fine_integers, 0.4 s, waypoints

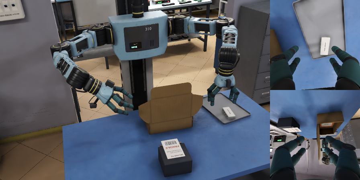R 601 -188 909, 14 78 -61, -98 18 0, 53, tips 19 -35 131, 19 35 131, -19 35 131, -19 -35 131. L 567 252 818, 0 -1 -100, 13 99 -1, 85, tips 19 51 131, 19 -50 131, -19 -50 131, -19 50 131. Base. Camera 1437 -310 1461, -85 16 -50, 22 97 -7
60112,-18811,90900,-14961,17996,7343,5287,1858,-3455,13071,1857,3452,13106,-1857,3454,13106,-1857,-3452,13106,56740,25209,81830,-2023,-31320,152,8483,1857,5064,13100,1857,-5039,13142,-1857,-5034,13149,-1857,5006,13135,0,0,0

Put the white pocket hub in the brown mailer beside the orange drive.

60094,-18804,90914,-14965,17996,7337,5338,1858,-3477,13073,1857,3490,13108,-1857,3491,13108,-1857,-3489,13108,57488,29143,80990,-2237,-31348,-40,8529,1857,5085,13097,1857,-5075,13137,-1857,-5070,13144,-1857,5000,13134,-3,-3,0
